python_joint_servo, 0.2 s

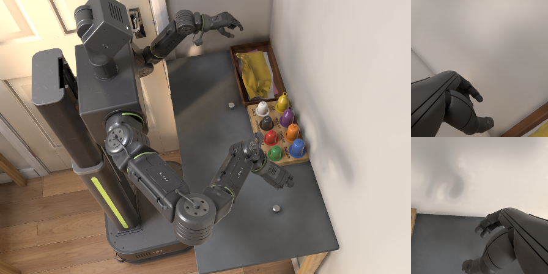R joints 117 66 -134 125 44 -68 118, 496 -311 113, 16 14 -98, 74 -67 2, 47, tips 13 10 105, 20 69 106, 5 69 105, -8 34 55, -18 33 50. L joints 5 23 8 138 19 -67 11, 507 266 197, 62 -2 -79, -79 3 -62, 17, tips 12 -19 105, 13 -61 106, 5 -36 62, -8 -34 55, -18 -33 50. Torso joints 685. Base. Camera 216 -834 1311, 6 52 -85, 97 -22 -6
right.servo_j([2.038, 1.160, -2.344, 2.177, 0.770, -1.185, 2.052])
right.gripper.move(0.047)
right.move_thumb(0.013, 0.010, 0.105)
right.move_index(0.020, 0.069, 0.106)
right.move_middle(0.005, 0.069, 0.105)
right.move_ring(-0.008, 0.034, 0.055)
right.move_little(-0.018, 0.033, 0.050)
left.servo_j([0.084, 0.401, 0.144, 2.400, 0.333, -1.164, 0.189])
left.gripper.move(0.017)
left.move_thumb(0.012, -0.019, 0.105)
left.move_index(0.013, -0.061, 0.106)
left.move_middle(0.005, -0.036, 0.062)
left.move_ring(-0.008, -0.034, 0.055)
left.move_little(-0.018, -0.033, 0.050)
torso.move(0.685)
base.move(0.000, 0.000, 0.000)

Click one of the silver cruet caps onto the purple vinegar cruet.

right.servo_j([1.912, 1.350, -2.267, 2.146, 0.689, -1.077, 1.853])
right.move_ring(-0.008, 0.034, 0.056)
left.servo_j([0.081, 0.399, 0.143, 2.397, 0.330, -1.160, 0.188])
left.move_index(0.012, -0.062, 0.106)
left.move_little(-0.018, -0.033, 0.049)
torso.move(0.686)
